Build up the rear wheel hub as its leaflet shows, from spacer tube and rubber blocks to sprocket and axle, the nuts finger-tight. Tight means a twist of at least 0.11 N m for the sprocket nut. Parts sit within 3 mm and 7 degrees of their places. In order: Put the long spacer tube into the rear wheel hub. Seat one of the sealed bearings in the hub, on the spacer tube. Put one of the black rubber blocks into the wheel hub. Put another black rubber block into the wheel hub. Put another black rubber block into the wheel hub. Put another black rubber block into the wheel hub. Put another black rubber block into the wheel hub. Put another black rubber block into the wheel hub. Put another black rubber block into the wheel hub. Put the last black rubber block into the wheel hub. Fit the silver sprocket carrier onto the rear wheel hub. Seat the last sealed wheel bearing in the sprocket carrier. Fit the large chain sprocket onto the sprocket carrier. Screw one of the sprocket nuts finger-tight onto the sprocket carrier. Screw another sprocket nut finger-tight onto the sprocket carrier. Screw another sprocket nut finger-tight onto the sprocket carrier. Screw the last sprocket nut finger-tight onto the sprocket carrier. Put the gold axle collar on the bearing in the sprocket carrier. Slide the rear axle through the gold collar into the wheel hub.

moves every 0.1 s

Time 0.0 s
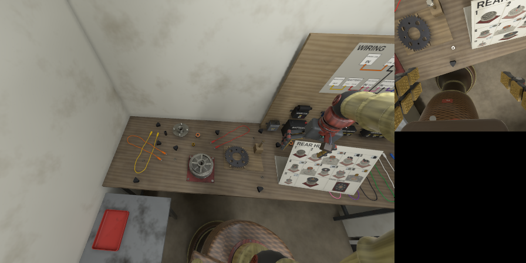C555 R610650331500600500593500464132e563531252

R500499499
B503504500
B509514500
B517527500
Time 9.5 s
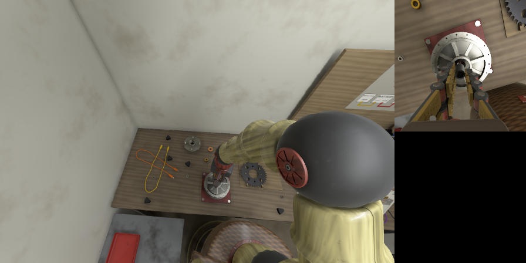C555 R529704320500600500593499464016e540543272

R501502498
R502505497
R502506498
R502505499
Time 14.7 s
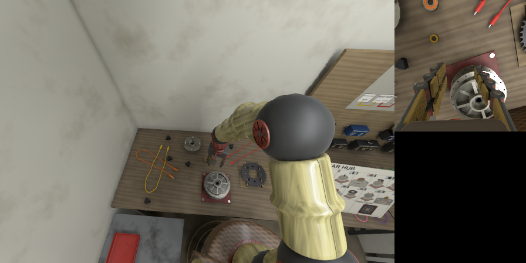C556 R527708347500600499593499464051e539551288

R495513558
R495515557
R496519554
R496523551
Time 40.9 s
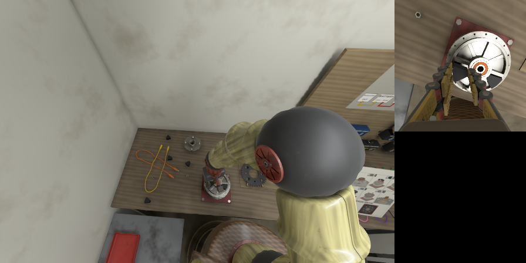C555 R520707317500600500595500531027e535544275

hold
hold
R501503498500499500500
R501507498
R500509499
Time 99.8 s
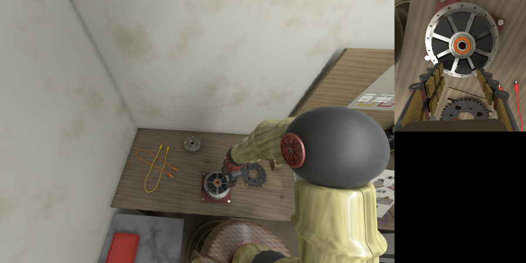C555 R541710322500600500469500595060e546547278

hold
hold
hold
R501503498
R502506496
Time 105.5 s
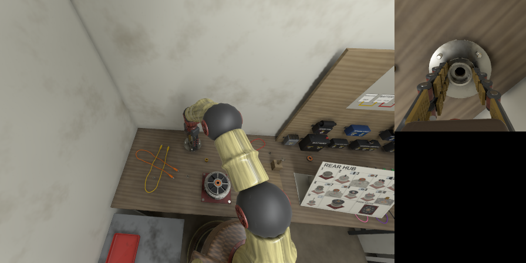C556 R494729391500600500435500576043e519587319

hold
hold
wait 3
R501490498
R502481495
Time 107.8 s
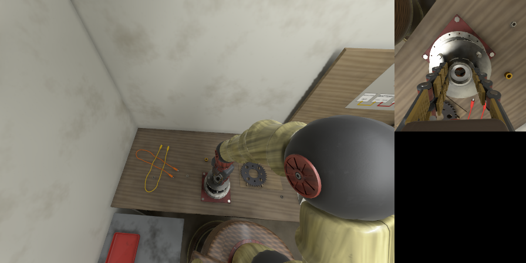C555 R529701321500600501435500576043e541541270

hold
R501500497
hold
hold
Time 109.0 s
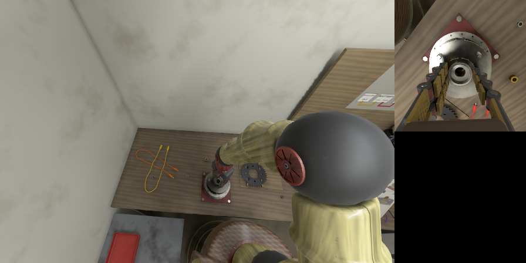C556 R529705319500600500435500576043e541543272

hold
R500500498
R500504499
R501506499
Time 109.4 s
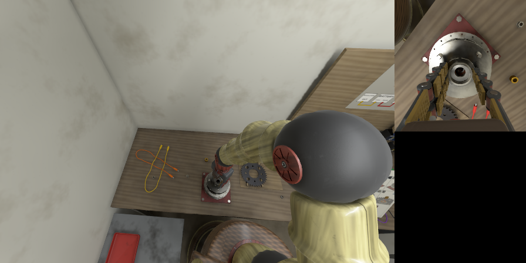C555 R529706320500600500435500576043e540544274

R501505499
hold
hold
hold
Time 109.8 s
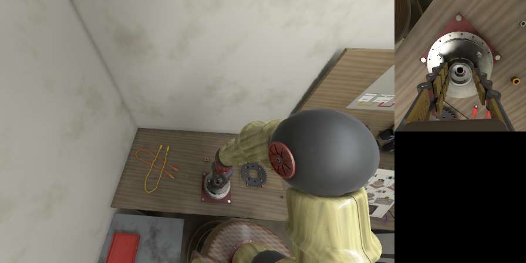C556 R529708319500600500435500576043e540545275

hold
R500499499500500500512
hold
R501498499
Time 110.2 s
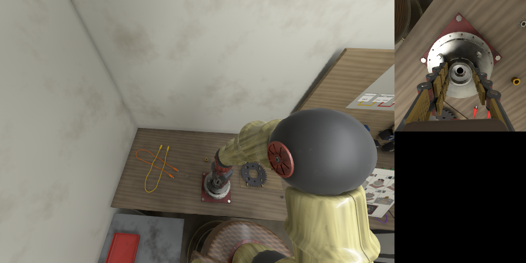C555 R529709319500600500435500576044e540546276

hold
hold
hold
hold
hold
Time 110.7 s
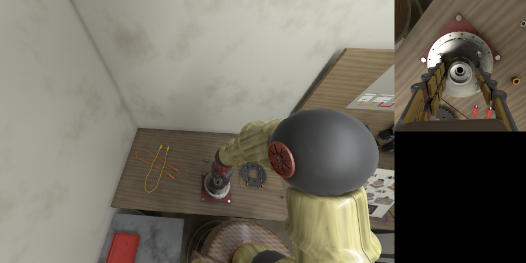C555 R529708320500600500435500576055e540545275

R500490499500501500495
R501479499500503500500
R504464500501507500500
R508452500500511500500
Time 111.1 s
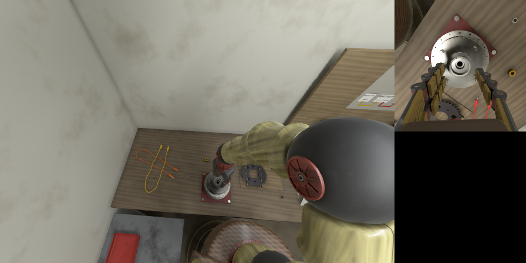C556 R530698319500600501441499581055e542541268

R517444503500513500500
R527444508499515500500
R541452512499516500500
R551464516499516500500
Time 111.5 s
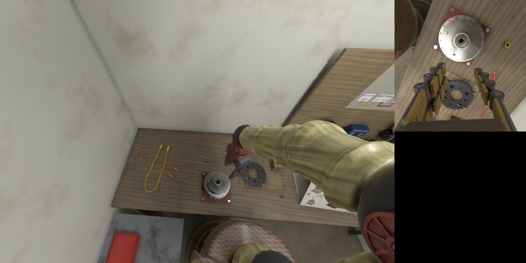C555 R544676324499600501460499592051e549533252

R559479517499516499500
R563490518499516499500
R565500517499516499500
R565507517500516498500
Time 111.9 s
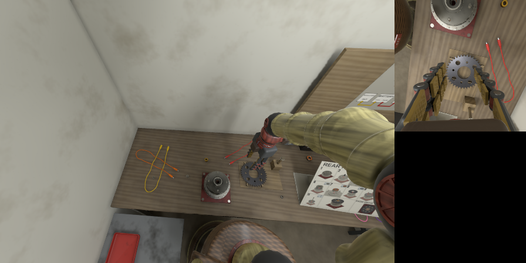C555 R570673332498600500483500598050e555533255

R564513517500515498500
R563517516500515498500
R563520516500516498500
R562522516501516498500
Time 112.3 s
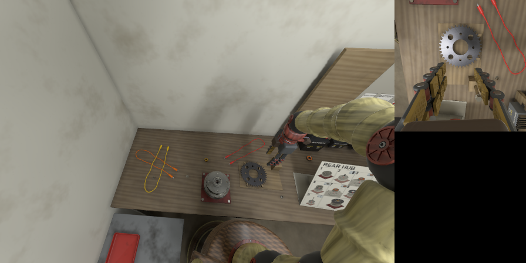C556 R596681339499600500506501600050e566538268

R561524516501516498500
R560526515500516498500
R560527515500516499500
R560527516501516499500
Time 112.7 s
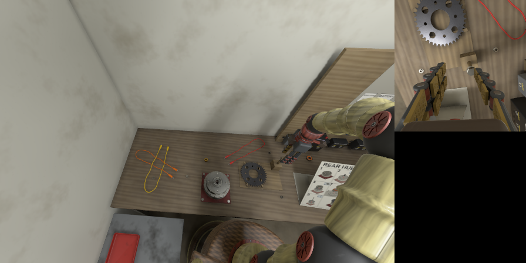C556 R622692346498600499529501596050e581549281

R560527516501515498500
R560527515501515498500
R559527515501516498500
R559528516500516498500
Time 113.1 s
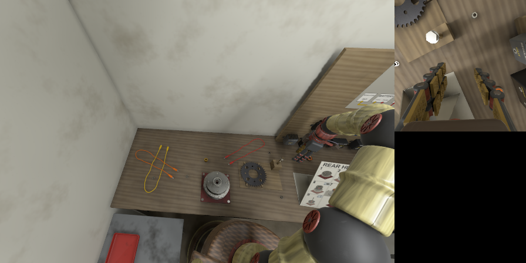C556 R647704353499600500550501587050e597563291

R558529516500516498500
R557530516501516499500
R557530516501516499500
R555531515501515498500
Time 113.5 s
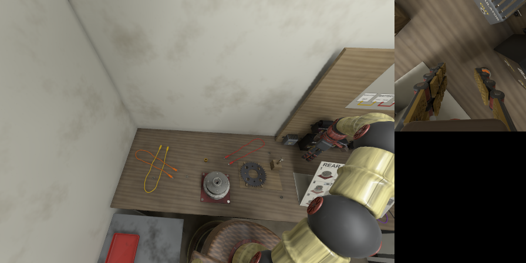C556 R672716360499600499569502573051e612582298

R546529512501512498500
R535525509501509498500
R522519506
R512514503
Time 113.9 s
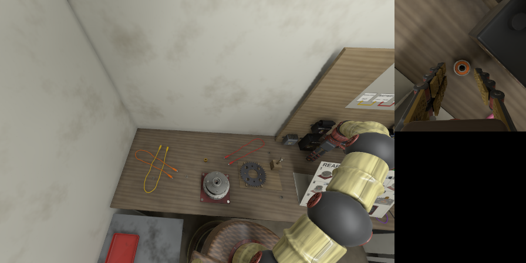C556 R685727364499600499576501565051e621599301

R504507501
hold
R499499499
hold
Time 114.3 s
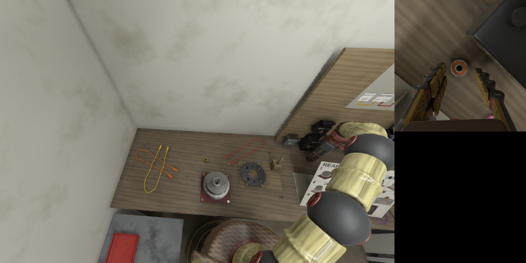C556 R686728364500600500576500565051e623601302

hold
hold
hold
R497497500
hold
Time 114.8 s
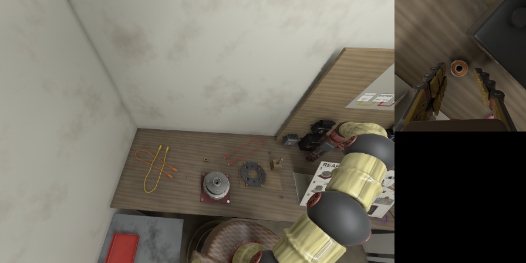C556 R686728364500600500576500565051e622601302

hold
hold
R498506499
R498513499
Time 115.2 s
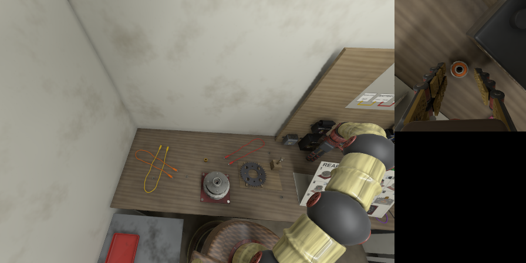C556 R685730364500600500576500565051e623602302

R498515498
R499510499500500500500
R498505499
hold
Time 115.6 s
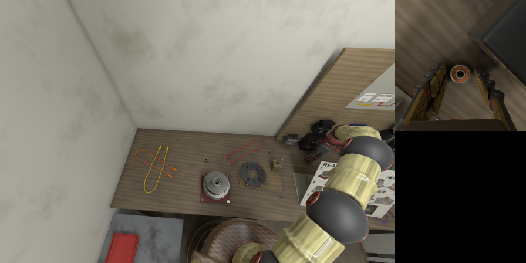C556 R685735364500600500576500565050e623606303

hold
R499498499500500500460
R499499499500500500460
R499499499500500500460
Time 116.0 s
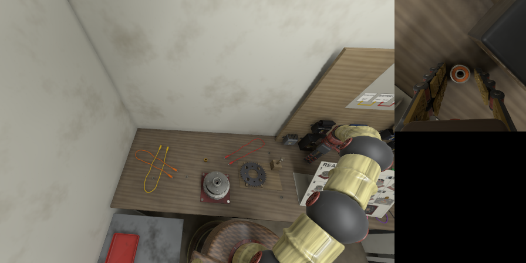C556 R685735364500600500576500565051e623606303

hold
hold
R499498500500500500460
R499498500500500500461
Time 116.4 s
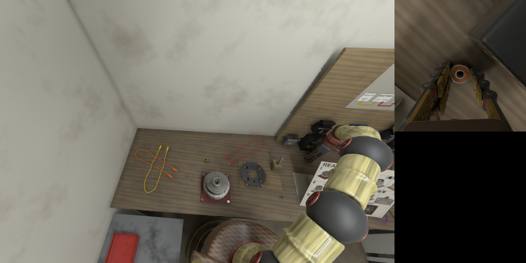C556 R685735364500600500576501565036e624606303

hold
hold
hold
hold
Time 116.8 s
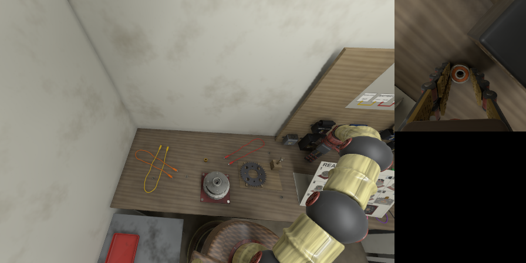C556 R685735364500600500576500565035e624606303

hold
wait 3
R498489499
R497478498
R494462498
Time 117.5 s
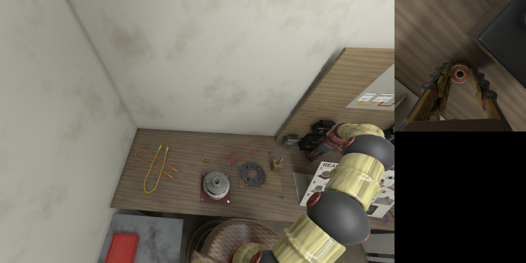C556 R685730364500600500576500565036e622603302

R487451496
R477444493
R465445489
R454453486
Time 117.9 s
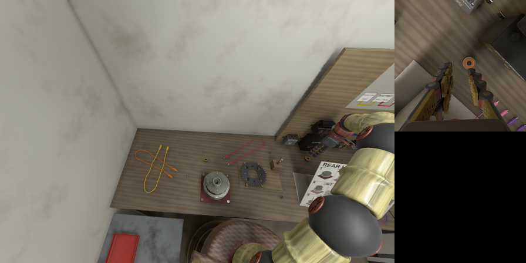C556 R674707361501600501576499565023e614583297

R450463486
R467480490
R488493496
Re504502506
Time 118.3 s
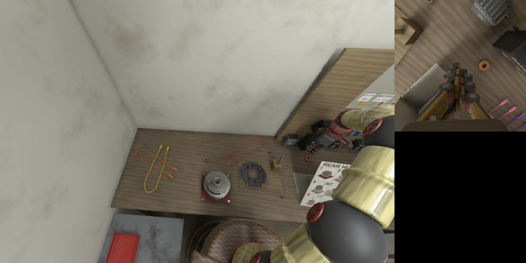C556 R664700358501600500576500565000e607570294

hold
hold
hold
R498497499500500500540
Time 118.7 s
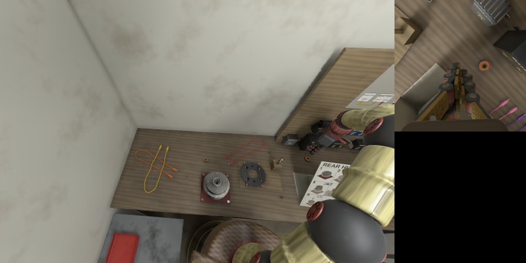C556 R663700358500600500576500565000e606570294

R498498499500500500540
R499499500500500500540
R499499500500500500540
R499498499500500500540
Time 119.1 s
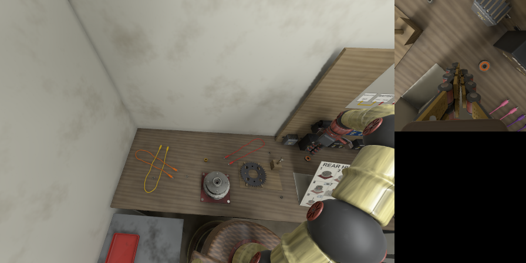C556 R663701358499600499576501565003e606570294

R499498499500500499540
R499498499500500499540
R498498499500500500536
hold
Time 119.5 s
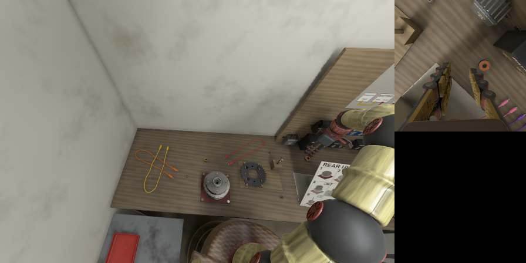C556 R663701358500600499576500565037e606570294

hold
hold
hold
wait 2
R500491500
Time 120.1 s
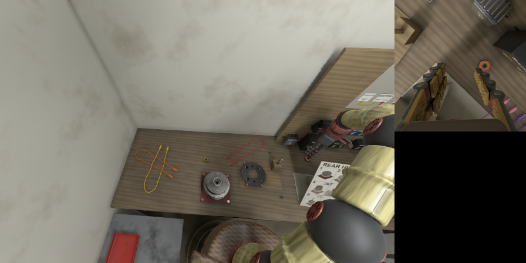C556 R663700358500600499576501565051e606570294

R503487501
R512499503
R520519505
R528538508500500500500
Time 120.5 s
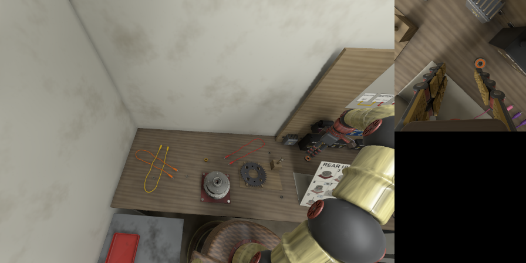C555 R669702360500600499576501565051e610574296

R532548510
R528549507
R522541505
R512528503
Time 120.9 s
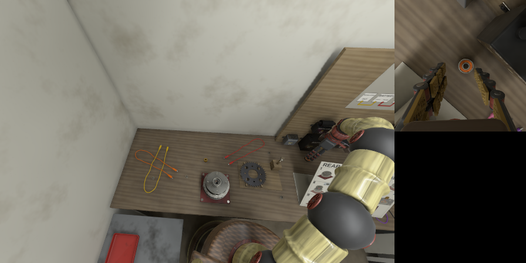C556 R680722362499600499576502565051e619594301

R505518500
R501507499
R499501499501500499500
hold
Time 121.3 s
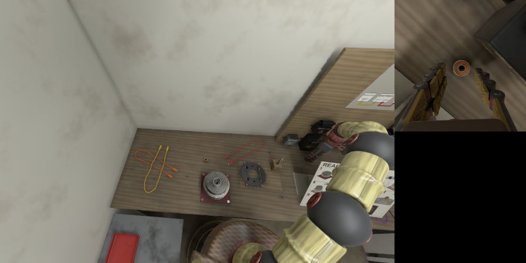C556 R682727363500600500576500565051e621598302

hold
R500506500
R500514501
R499516500
